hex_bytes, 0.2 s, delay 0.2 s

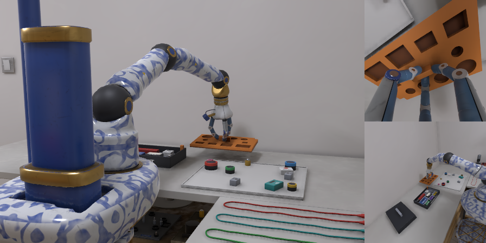R 171 312 1609, 8 98 20, -17 -19 97, 19, tips 0 -17 146, 20 12 145, -10 6 146. Base. Camera 401, 0 15 99, 100 1 0

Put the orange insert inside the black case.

A31841725800800800FAC800800800800800800800800800800800800
